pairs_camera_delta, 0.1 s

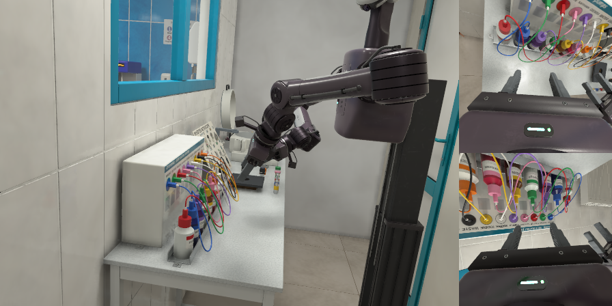R 82 28 1272, -88 41 -24, 35 24 -91, 60. L 43 51 1046, -43 71 56, 18 -54 82, 60. Base. Camera 555, 8 -97 -22

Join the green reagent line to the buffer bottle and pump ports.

done
